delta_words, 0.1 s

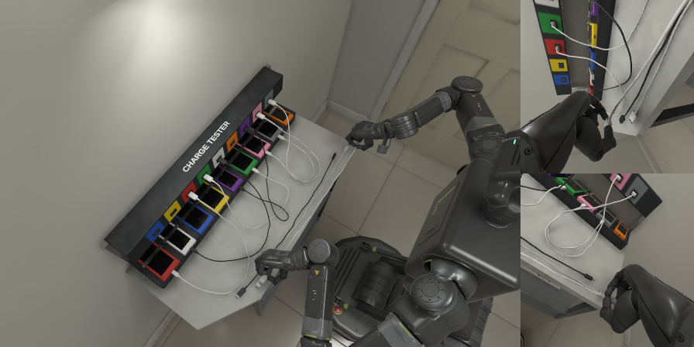R 350 982 644, 0 100 1, -82 0 57, 0, tips 17 38 106, 19 53 108, 7 45 63, -10 43 56, -22 42 51. L 1 976 167, -43 71 -56, 80 0 -60, 4, tips 18 -33 106, 18 -60 108, 7 -45 63, -10 -43 56, -22 -42 51. Base. Camera 1049, -1 88 48, 100 1 0

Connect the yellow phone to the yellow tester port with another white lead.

R right 5 up 21 near 4 tipaway 0t501509496i502492495m500499500r499501499l501500501 L right 4 up 20 near 2 tipaway 0 close 4t501492496i502508495m500500500r500500500l501501500 B500500500
